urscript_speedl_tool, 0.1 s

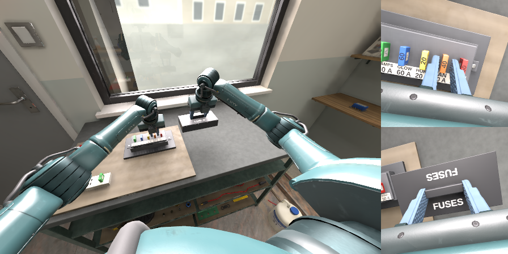R 37 339 513, -11 93 35, 96 0 29, 59. L -181 427 480, -9 94 31, 96 0 29, 19. Base. Camera 506, 0 62 78, 100 0 0

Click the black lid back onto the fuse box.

speedl(in_tool([0.000, 0.000, 0.000, 0.00, 0.00, 0.00]), a=5) # right
rq_move(141) # right
speedl(in_tool([0.000, 0.000, 0.000, 0.00, 0.00, 0.00]), a=5) # left
rq_move(204) # left
set_base([0.000, 0.000, 0.00])
